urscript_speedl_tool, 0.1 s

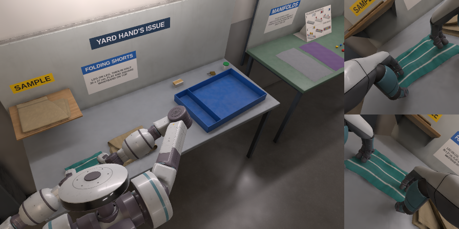R -397 1478 900, -4 100 7, -63 -8 77, 46, tips 21 25 153, 30 92 155, 6 92 154. L -560 1478 788, -4 100 7, 51 8 -86, 46, tips 21 -25 153, 30 -91 154, 6 -91 154. Base. Camera 2328, 2 73 68, 100 -2 0

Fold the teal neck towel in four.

speedl(in_tool([0.006, -0.001, 0.006, 0.00, 0.00, 0.00]), a=5) # right
rq_move(156) # right
set_thumb([0.000, 0.000, 0.000]) # right
set_index([0.000, 0.000, 0.000]) # right
set_middle([0.000, 0.000, 0.000]) # right
speedl(in_tool([0.000, 0.000, 0.000, 0.00, 0.00, 0.00]), a=5) # left
rq_move(156) # left
set_thumb([0.000, 0.000, 0.000]) # left
set_index([0.000, 0.000, 0.000]) # left
set_middle([0.000, 0.000, 0.000]) # left
set_base([0.000, 0.000, 0.00])
